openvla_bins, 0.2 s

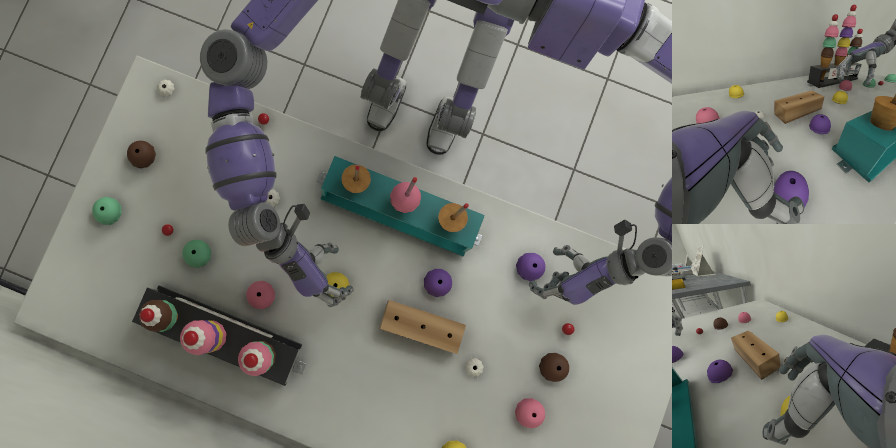R 5 90 1419, 56 -4 83, 26 96 -13, 66, tips 15 6 125, 24 87 125, 7 87 125, -10 40 66. L 412 87 1442, -45 -24 86, 60 -79 10, 44, tips 15 -6 120, 15 -88 121, 7 -44 74, -10 -40 66. Base. Camera 2256, 0 -13 -99

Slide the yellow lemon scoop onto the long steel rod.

115 145 139 130 129 145 176 128 128 128 128 128 128 128 128 128 128 128 128 128 128 128 128 128 128 116 128 128 128 128 128 128 128 128 128 128 128 128 128 128 128
